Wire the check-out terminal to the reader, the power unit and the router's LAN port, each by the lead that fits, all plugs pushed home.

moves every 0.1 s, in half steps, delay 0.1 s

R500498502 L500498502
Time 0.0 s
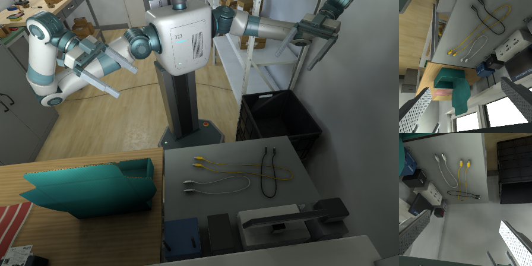C548 R434593396574565485522497598128e335616423 L584597426439563453562501421128e633611521

R500494502 L500494502
R500484502e500484500 L498486502e500488498
R499470504e500472500 L498470502e500472498
R499454504e500456500 L499454504e500458500
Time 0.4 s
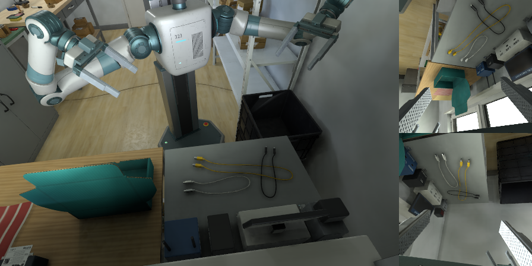C548 R435591396574565485522497598128e335615423 L584596426439563453562501421128e633610520

R499442504e500444498 L501442504e499446496
R498432502e500432498 L501434504e501440494
R500434502e500432498 L500434502e501438494
R500440502e500438498 L498440502e499442496
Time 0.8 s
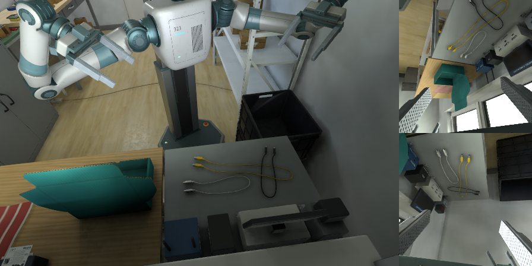C548 R434581396574565485522497598128e335606423 L584586426439563453562501421128e633602520

R500444502e500444500 L498444502e500446498
R498442502e500442500 L500442502e500446498
R498442502e500444500 L500442502e500446498
R499442504e500444500 L500442502e500446498
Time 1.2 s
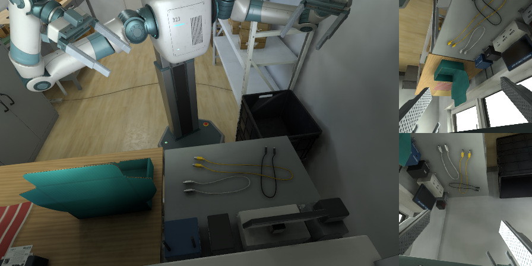C548 R434570396574565485522497598128e335593423 L584575426439563453562501421128e633589520

R501444504e500444500 L499444504e500446498
R501444504e500444500 L499444504e500446498
R500444502e500444500 L499444504e500446498
R500446502e500446502 L500446502e500446500
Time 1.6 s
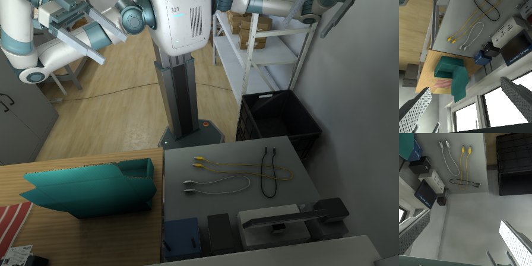C548 R434562397574565485522497598128e335586423 L584567426439563453562501421128e633582520

R498456502e501456504 L500456502e499452504
R499470504 L500470502e498468502
Le500484500
hold
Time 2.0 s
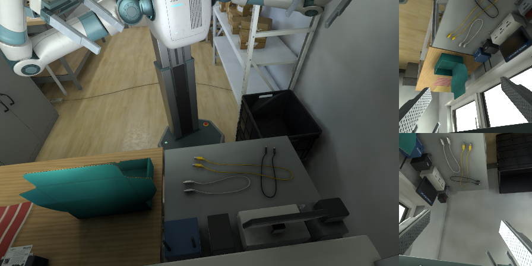C548 R434555396574565485522497598128e335579423 L584560426439563453562501421128e633574521

R500496502
hold
hold
hold
B501500497
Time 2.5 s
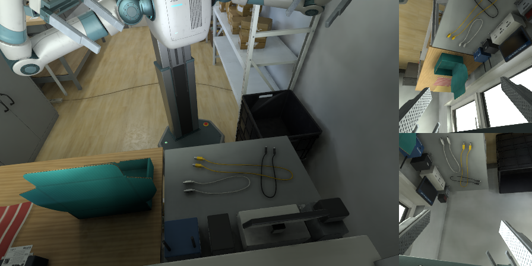C548 R434555396574565485522497598128e335578423 L584560426439564453562501421128e633573521

B505502488
B511504472
B517505456
B522506443
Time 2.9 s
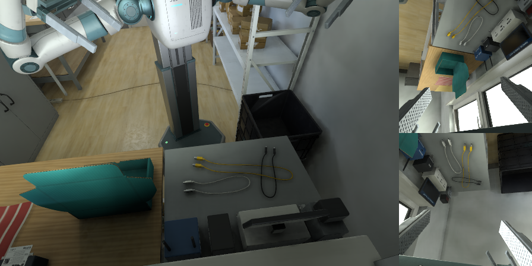C548 R430555397573565481528497596128e331578431 L581559418436563456557500418128e636573505

B526507435
B528507431
B527507431
B524507436
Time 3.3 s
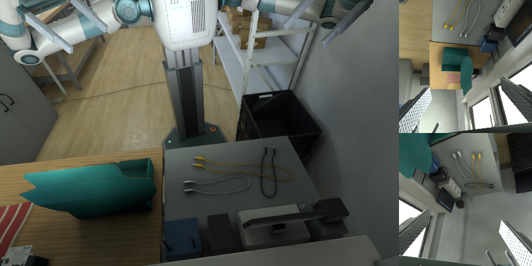C548 R416555397569565469543497590128e325578445 L569560392430563468543501410128e637573474

B521506445
B516504458
B510503474
hold
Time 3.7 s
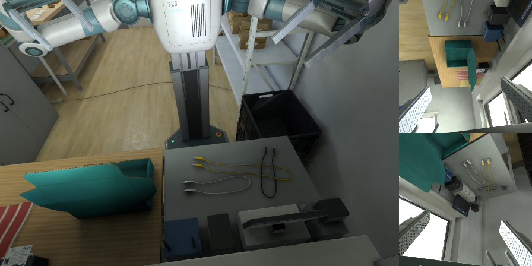C548 R402555401563565457558497581128e321578465 L551560370425564480526501403128e633573437

hold
hold
hold
hold
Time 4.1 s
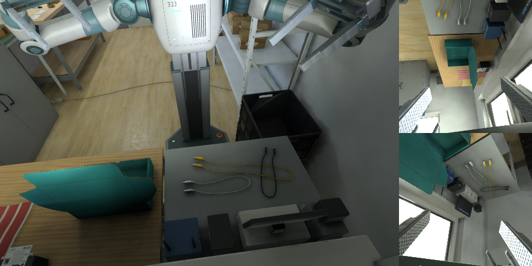C548 R401555402562565457559497581128e321578465 L551559369425563481525501403128e633573437

R531500503506490490460 L488512509514498515460
R564500510510480479460 L476524522527494531460
R595498512517474466460 L468534530543490548460
R609496511521472456500 L463536527554486558500
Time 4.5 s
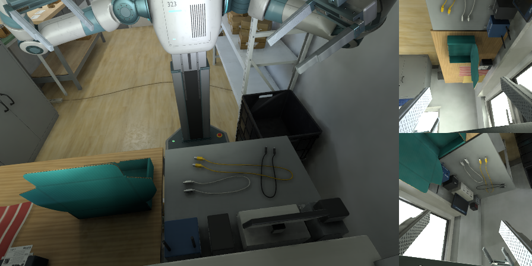C548 R406555402567563462555492583128e321578465 L549561370421559484526509404128e633576438

R609492502525476447500 L465532518561482564500
R603488493530482440460 L467528507566478565460
R590486482533490435460e504516499 L472522496566476565460
R577486469537500434460 L477520487568476565469
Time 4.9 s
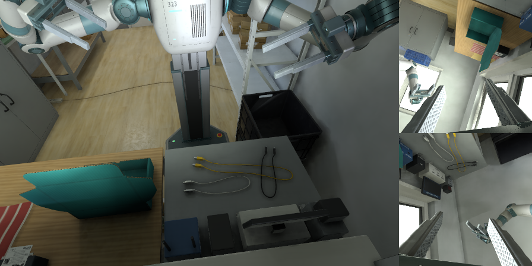C548 R426554402589542483534464587069e321578463 L542568373405529491524555420048e634593449

R561490454539508434475 L483520477568474567500
R548494440543516435500 L488520466570472564500
R537504428545522435500 L494526456570470564500
R527516418547528436500 L497530451569470562500
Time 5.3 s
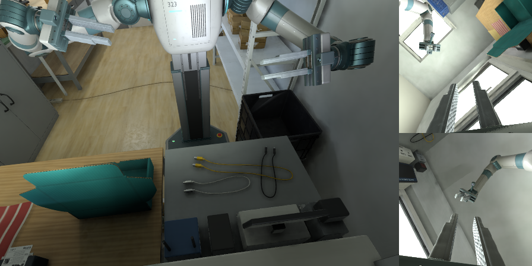C548 R437553393598510485517435574029e322584463 L539571369402497480507588453028e632606457

R519530412550530438500 L503538448567468561500
R515542409552532439500 L508542445566468557500
R514556407553532443500 L510550444563470554500
R515566409555532445500 L515554446563470552500
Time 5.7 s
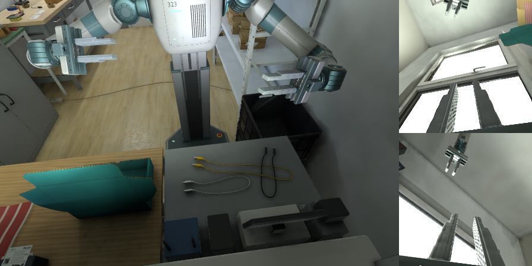C548 R440558378593481467499413549029e328601463 L539578359413476457478597490028e628616465

R517578412554532449500 L515560449560470550500
R521586418555532453500 L518566451558470549500
R524592423554530457500 L517572455556470547500
R529598428554530459500 L517576457555470545500
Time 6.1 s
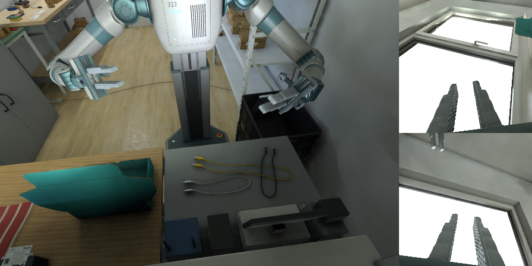C548 R443572363577469444478405522029e338617461 L542589350430472434450585517028e624624471

R536606433553528464500 L518580461554470541500
R545612437555526469500 L519584465556470539500
R555616443554524476500 L518588471555470535500
R564620447555522482500 L517594476554470533500
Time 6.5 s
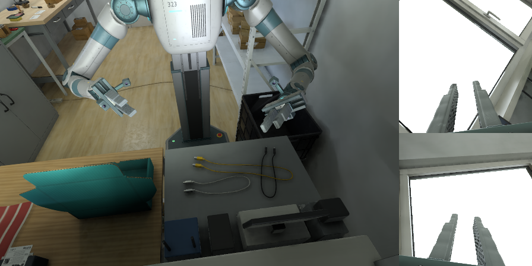C548 R448587352562473426461408501029e346627458 L544601343447480418430565529028e622627472

R575626452555520488500 L516598482554470531500
R585632457554518496500 L515600486554470529500
R592640461556514504500 L513604493555472527500
R595646467558512512500 L510606500556472522500
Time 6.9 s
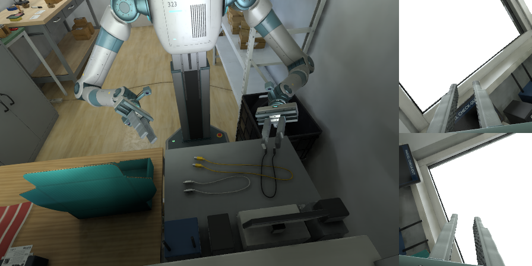C548 R460609343550493414451416478029e360636448 L547617339465500406414539532028e619630472

R590656470558508522500 L508608507558474520500
R580662474558506532500 L503606516559476516500e488498466
R567668477561504542500 L501600522558478514500e491494461
R553670482562502550500 L499594531556480510500e491494461
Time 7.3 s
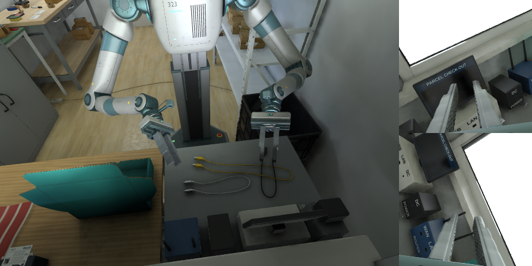C548 R476635337543527414457423454029e375640434 L549636340478528406405517527028e616631468

R539666489564500559500 L497582533551484507500
R524656497566496565500 L496572536546486504500
R508632507566492565500 L494558536541490501500
R495608513563490564500 L492550539537492500500
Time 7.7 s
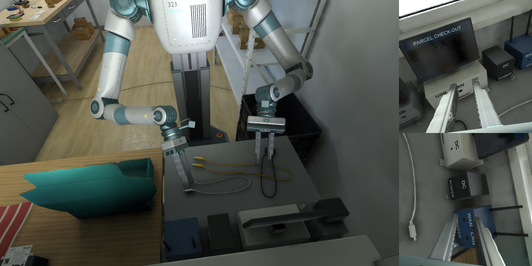C548 R484665333527567431480434427029e391636416 L549651345486554417402505520028e614631463

R484576522560488556500 L494540536533494499500
R483552526554486549500 L493534534529494500500
R481530527548486541500 L495528532527496500500
R484516528545488535500 L494522528522498499500
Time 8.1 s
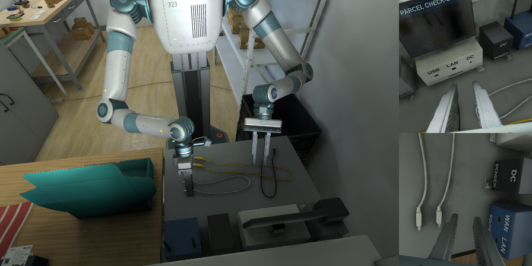C548 R482681337500594465506465407029e409627400 L548660351489571430401501516028e612630458

R486504528539490528500 L496514519516498498500
R488496527534490523500
R489492525531490520500
R493490522526492517500
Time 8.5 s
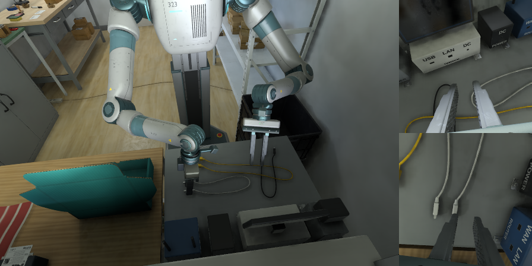C548 R480683340487598484516486402029e416623395 L548663354490577436401500515028e612630456

R495492515519494510500 L498498502
hold
hold
hold
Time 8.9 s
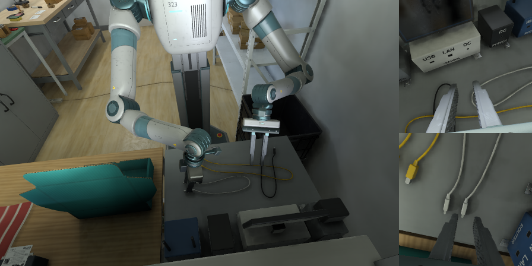C548 R479682343480598496521500402029e421620393 L548663354491577437401500515028e612630456

hold
hold
R497496503 L497496503
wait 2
R497498503 L497496503
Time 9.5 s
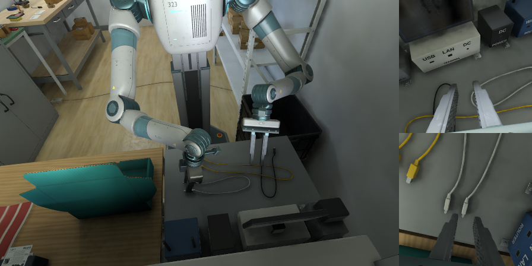C548 R479682343480598496521500402029e421620393 L547663354491577437401500515028e612630456

hold
hold
R486524501500504502500
R474548502500510502500
R466564502500512502500
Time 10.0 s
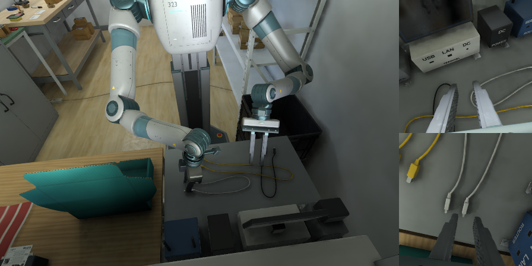C548 R479682343480598496520500402029e421620393 L547663354491577437401500515028e612630456

R467560501498512500500
R474546502498508500500
R482532502
R490518502
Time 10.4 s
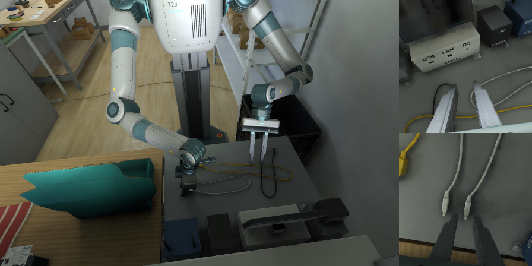C548 R473693343479598497513500401029e419624396 L547663354491577437401500515028e612630456

R494506501500502500500
hold
R498498502
hold
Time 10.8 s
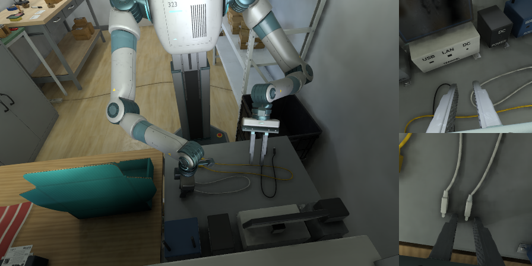C548 R472695343478598498512500401029e419624396 L547663354491577437401500515028e612630456

R500498502500500498472
hold
hold
hold
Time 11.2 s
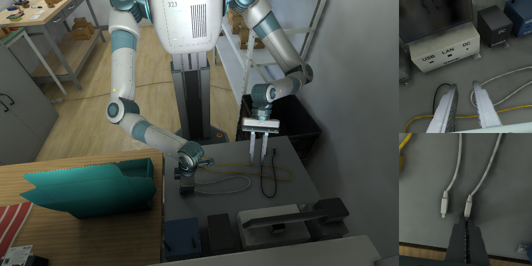C548 R472695343479598498512500401004e419624397 L547663354491577437401500515028e612630456

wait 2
R498468502498498500500 L480498502502504508500
R498440502496496499500 L460498503505508513500
R500424502489488494500 L439498503507512521500
R499430504483480489500 L427498502510516525500
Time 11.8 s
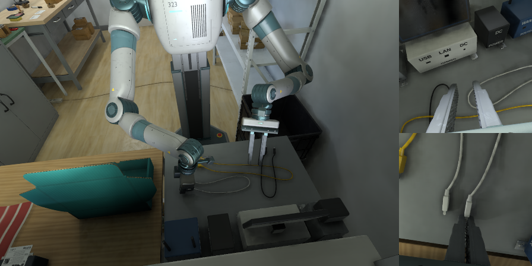C548 R472691343479598496513499401003e417624396 L545663354487577438401497517028e611630455

R501444506478472484500 L418500502510516528500
R501456506474470483500 L415498503511518530500
R503464505474468483500 L413498503511518530500
R506466507474468483500 L413498503511518530506
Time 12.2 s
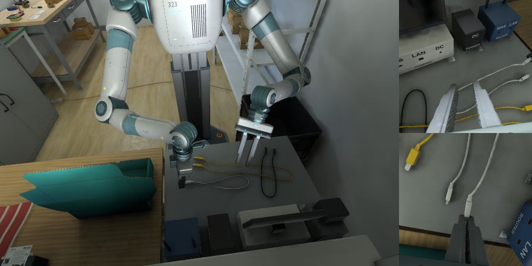C548 R473681344488598482526486405003e407623397 L532663355469577444405480525028e608632453

R506466507473468481500 L413498503511518530500
R506468509473468481500 L413496505511518530500
R506470509473468481500 L415494505511518530500
R506476509474468483500 L415494505511518530500
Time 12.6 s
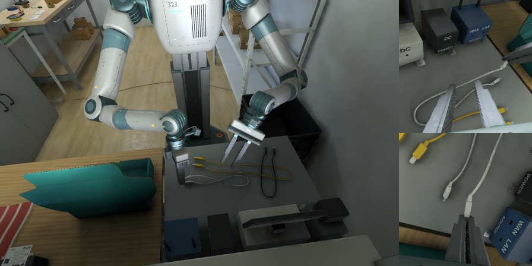C548 R474675345503594466541467415003e394623401 L517663355450574454413462533034e604633449

R506482509472468484500 L415496505511518532500
R506486509471468482500 L415496505511516532500
R507488511471468482500 L419494506511516530500
R507488511473468481500 L428494506510516526500
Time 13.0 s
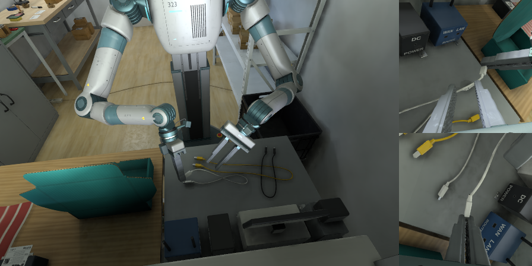C548 R475672346521585452553448433003e380624409 L501663355431564466428443538034e596636445

R507488513473470481500 L435494504507514523500
R507488511474470483500 L448496503506510519500
R507490513476474485500 L466496503505506513500
R507490511481478488500
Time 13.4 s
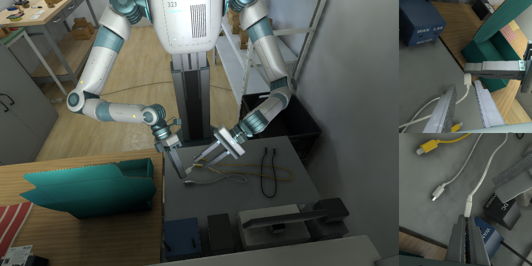C548 R476670347539574445557434452003e370624416 L490662356421556475439432540034e590638442

R504494509488486492500 L497496503500502502500
hold
hold
hold
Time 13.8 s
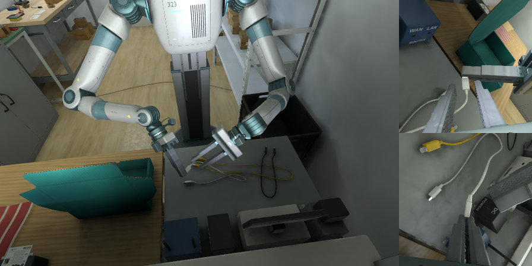C548 R477669348546568443558428461003e367623419 L489662356420555476441430540034e590638442

hold
hold
hold
R502498502 L502498502
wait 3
